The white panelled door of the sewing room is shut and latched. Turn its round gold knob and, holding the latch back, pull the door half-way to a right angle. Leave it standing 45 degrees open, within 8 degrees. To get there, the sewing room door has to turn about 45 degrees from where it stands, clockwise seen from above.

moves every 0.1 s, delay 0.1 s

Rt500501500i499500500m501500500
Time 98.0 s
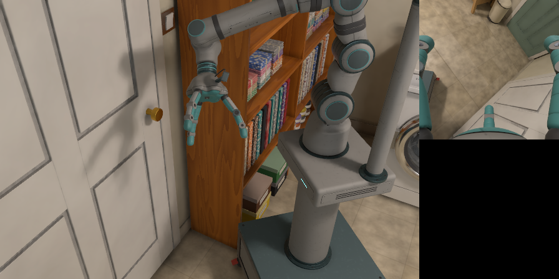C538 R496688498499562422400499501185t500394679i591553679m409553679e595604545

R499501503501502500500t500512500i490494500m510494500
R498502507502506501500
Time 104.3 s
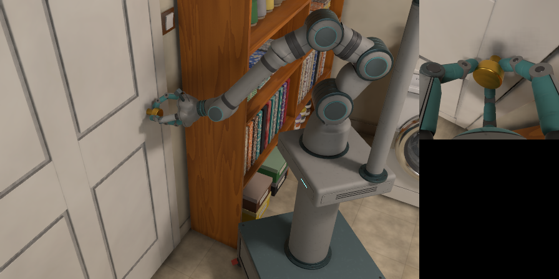C538 R449730586408530527534520592042t500469678i526513678m473517678e583631546

R501500501484501511500e495505502
R501500501483501510500e492503502
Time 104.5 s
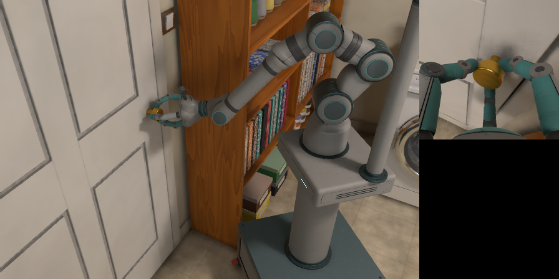C538 R449730586406525524531533589042t500469678i526513678m473517678e584633546

R501500501483500510500i470485481m525481484e490503503
R501500501484500510500e487503503
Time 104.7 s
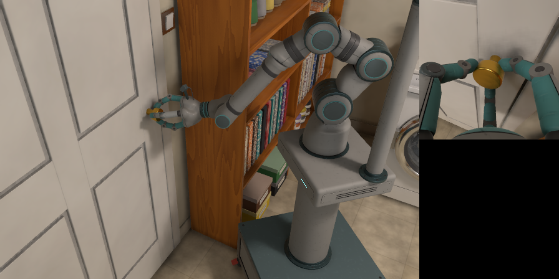C538 R449730586405521521529547584042t500469678i526513678m473517678e582634547

R501500501486501509500e489504503
R504500499491501506500
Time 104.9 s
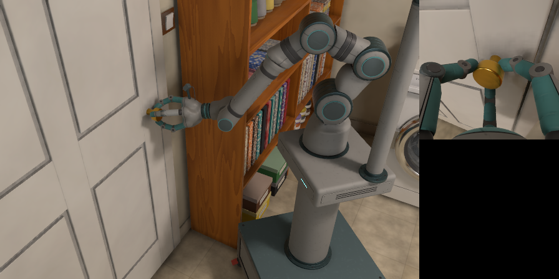C538 R449730586403517518525558578042t500469678i526513678m474517678e579634548

R509499496497502503500i469486482m524480485
R515499491499503501500
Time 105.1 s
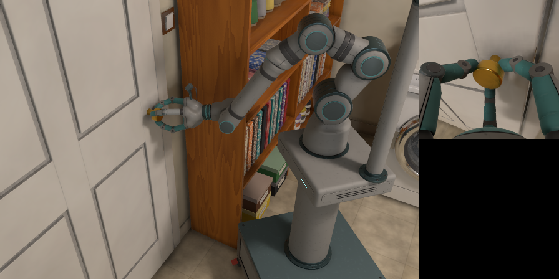C538 R450730586403515518523562575042t500469678i526513678m474517677e578635548

R521499486499504501500
R527499480500505501500
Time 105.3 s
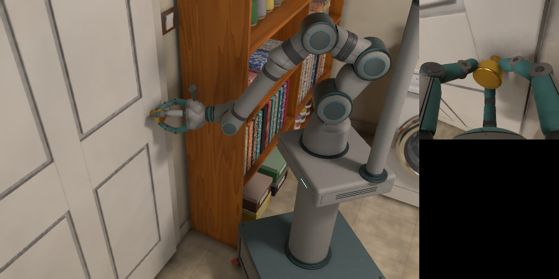C538 R453730583403514520525563574042t500469678i526513678m474518678e580634547

R533499476500506500500m523479484
R537499471499507500500
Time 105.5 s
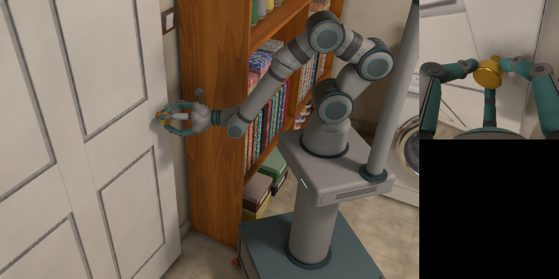C538 R460730578404514524527562573042t500469678i526513678m474517678e584632545

R539499468499507501500
R539499466499507501500
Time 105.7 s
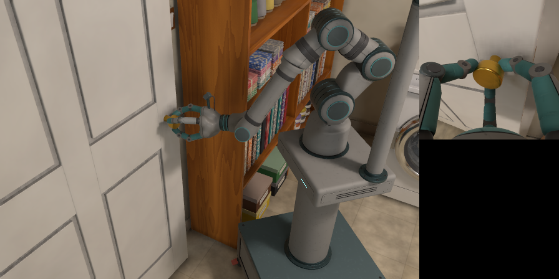C538 R468730571405515529531562572042t500469678i526513678m473517678e589630544

R538499465499507501500
R537499465499507501500i469487481m523478484
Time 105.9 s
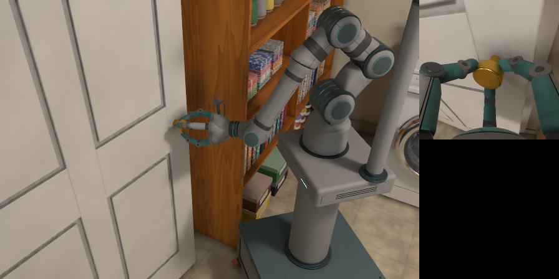C538 R477730564407515534535562570042t500469678i526513678m473517677e593628543

R535499465499507501500
R534499464499507501500
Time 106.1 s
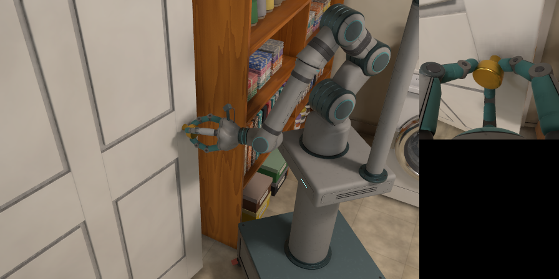C538 R485730556409514538538562568042t500468678i526513678m473517677e595626543

R533499463499507501500
R533499462499507501500
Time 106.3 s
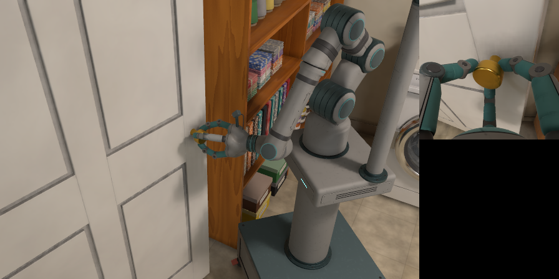C538 R492730547411514543542562566042t500468678i526513678m473517677e596626542

R532499460499507501500
R532499459499508501500t501524488m522477484
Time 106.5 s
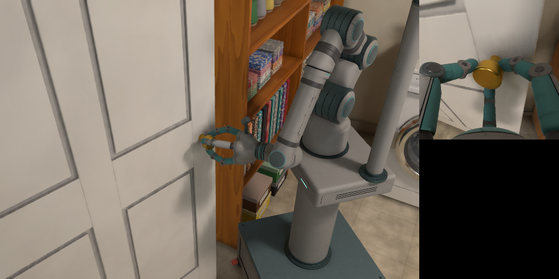C538 R500730539413514547545562564042t500468678i525513678m473517677e595626540

R531499458499508501500
R530499457499508501500
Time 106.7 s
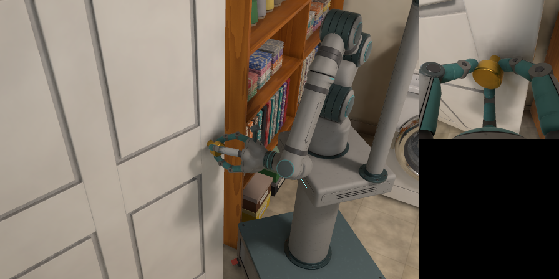C538 R507730529416514552548562562042t500468678i525513678m473517677e593627536

R528499456499508501500t501525488i469488482
R527499455499508501500
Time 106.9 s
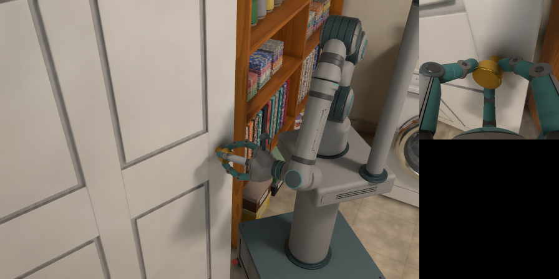C538 R513730520419514556552562559042t500468678i525513678m473516677e591628530

R526499454499507501500
R525499453499507501500e498516470
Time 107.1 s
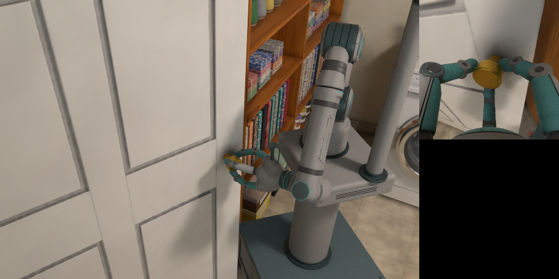C538 R519730510422514560555562556042t500468678i525513678m473516678e590630523

R524499453499508502500
R522499455499508502500
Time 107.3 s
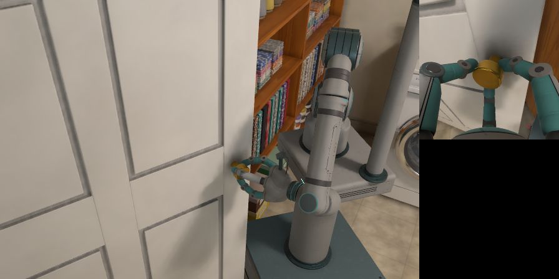C538 R524730499425514564558562554042t500468678i525513678m473516678e590634517

R519499457499507501500
R516499462499506501500
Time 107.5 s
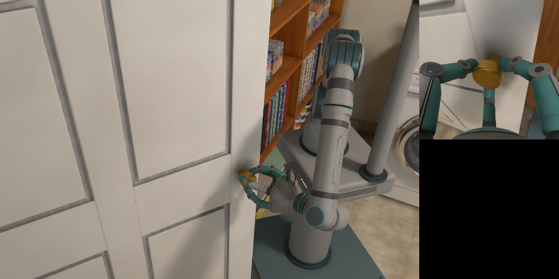C538 R529730490428514568560562551042t500468678i525513678m473516677e589637509

R514499466499505502500t501525488m522477485
R511499472499505502500
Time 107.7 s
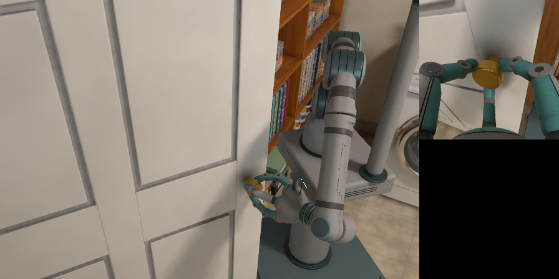C538 R532730482431514571562561548042t500468678i525513678m473516678e589641503

R509499477499504502500
R507499483499503502500
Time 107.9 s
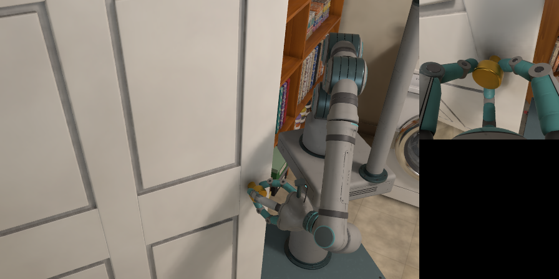C538 R534730476433514573564562547042t500468679i525513678m472516678e589643498

R505499488499503502500
R503499494
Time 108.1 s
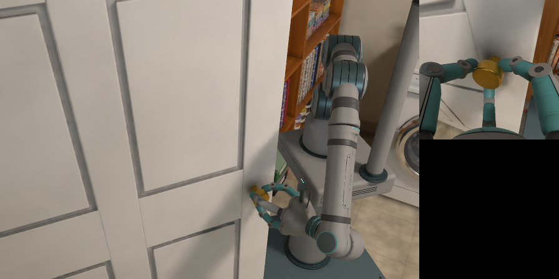C538 R535730472434514574564562546042t500468679i525513678m472516678e589645495

hold
Rt501525487i469489482m521476484
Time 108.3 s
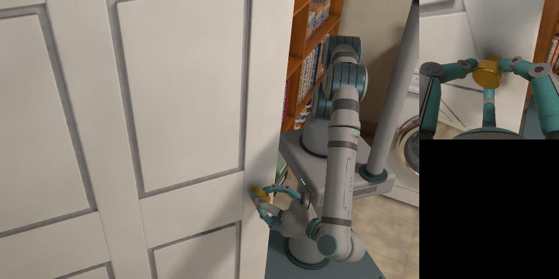C538 R536730471434514574564562545042t500468679i525513678m472516678e589646494

hold
Rt501522490i474489486m520480487
R501499500t500509496i489496495m508491496
R502499499t500499500i501500500m500501500
R502498498t500498500i502502500m498501500
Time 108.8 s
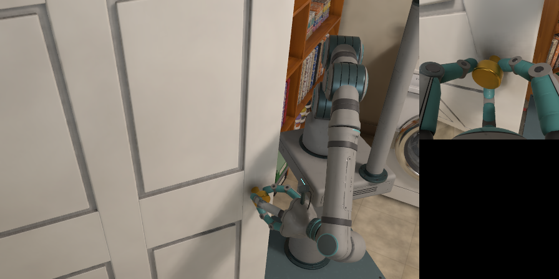C538 R536730471434514574564562545043t500467679i525512678m472516678e589646494

R502498497t500497500i504503500m497502500
R504499494499500501500t500487500i516511500m488505500
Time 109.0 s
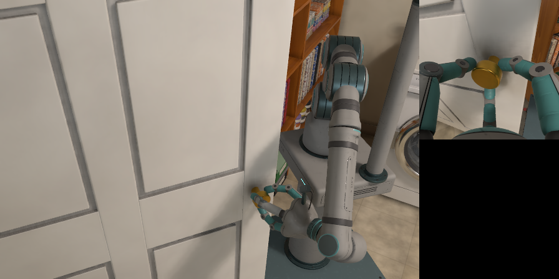C538 R537730471435514574564562545048t500465679i527513679m470519678e589646494

R508498490499499500500t500474499i525516499m475512499
R514496486499497500500t500480500i520513500m480511500
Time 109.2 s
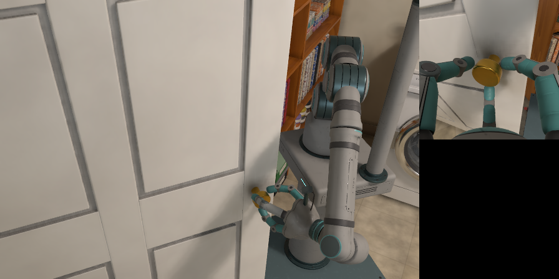C538 R538730469434514574564563544062t500457679i534519679m464521678e589646494

R520495482498495500500t500490499m489506500
R525494478497494499500t500499500m499501500
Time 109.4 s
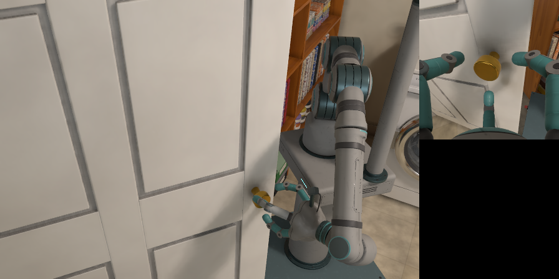C538 R541729466432515572563563546095t500442679i548528678m449529678e591646493

R529493477497493499500
R530493477498493499500
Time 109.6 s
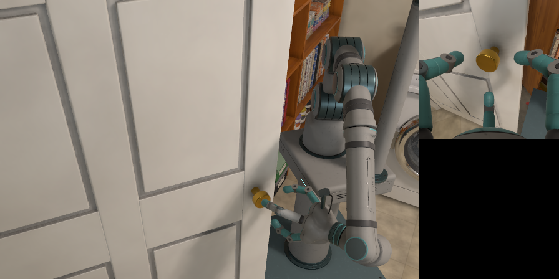C538 R547727460429517568561564547097t500442679i550529679m449529678e594646492

R528493479498493499500
R522494484498494499500
